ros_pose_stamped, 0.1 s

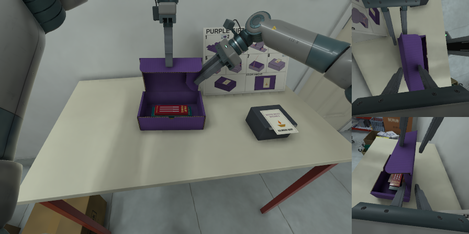R 699 26 141, -14 69 -71, 98 20 1, 30. L 663 129 224, -17 -3 -98, -97 -19 18, 54. Base. Head 10 45. Camera 136 14 477, 70 12 -71, 17 -99 0
right_pose: {position: {x: 0.6987, y: 0.0258, z: 0.1405}, orientation: {x: -0.584, y: -0.716, z: -0.244, w: 0.295}}
right_gripper: {position: 0.0305}
left_pose: {position: {x: 0.6626, y: 0.1287, z: 0.2243}, orientation: {x: 0.768, y: -0.634, z: -0.057, w: 0.068}}
left_gripper: {position: 0.0539}
base: {forward: 0.0000, left: 0.0000, turn_left: 0.000}
head: {pan: 0.171, tilt: 0.779}

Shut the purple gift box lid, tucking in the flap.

right_pose: {position: {x: 0.7089, y: -0.0030, z: 0.1505}, orientation: {x: -0.590, y: -0.711, z: -0.245, w: 0.295}}
right_gripper: {position: 0.0301}
left_pose: {position: {x: 0.6633, y: 0.1286, z: 0.2220}, orientation: {x: 0.768, y: -0.634, z: -0.055, w: 0.067}}
left_gripper: {position: 0.0537}
base: {forward: -0.0001, left: 0.0000, turn_left: 0.000}
head: {pan: 0.173, tilt: 0.780}
